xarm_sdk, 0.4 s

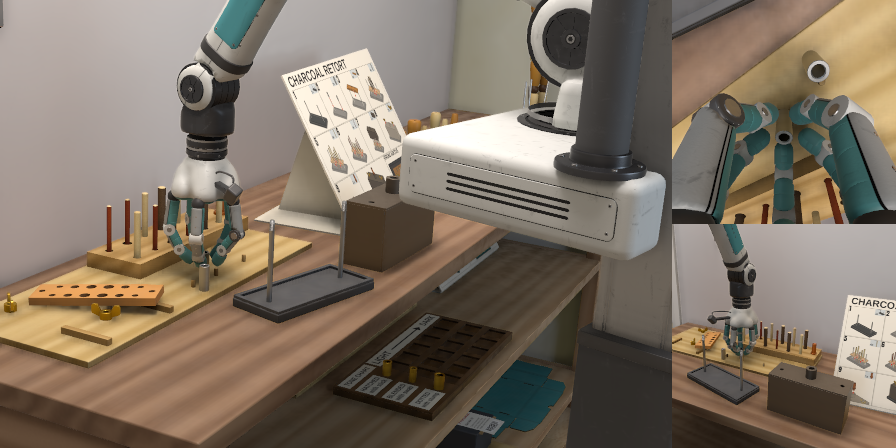R 605 77 45, 0 0 -100, 97 25 0, 27, tips 0 -22 147, 20 -7 146, 13 17 147, -13 17 147, -20 -7 147. Base. Camera -531 1188 580, 60 -75 -29, -77 -64 6
arm.set_servo_cartesian([604.5, 77.0, 44.6, -179.9, -0.1, 104.3])
arm.set_gripper_position(143)
arm.move_thumb(0.0, -21.5, 146.7)
arm.move_index(20.4, -6.7, 146.5)
arm.move_middle(12.7, 17.2, 146.6)
arm.move_ring(-12.5, 17.0, 146.8)
arm.move_little(-20.1, -6.5, 146.6)
base.move(0.0, 0.0, 0.0)

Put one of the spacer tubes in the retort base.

arm.set_servo_cartesian([604.5, 77.6, 44.5, -179.9, -0.2, 104.3])
arm.set_gripper_position(77)
arm.move_thumb(0.0, -14.7, 146.7)
arm.move_index(14.5, -4.4, 146.6)
arm.move_middle(9.0, 12.2, 146.7)
arm.move_ring(-7.8, 11.0, 147.0)
arm.move_little(-14.2, -4.2, 146.7)
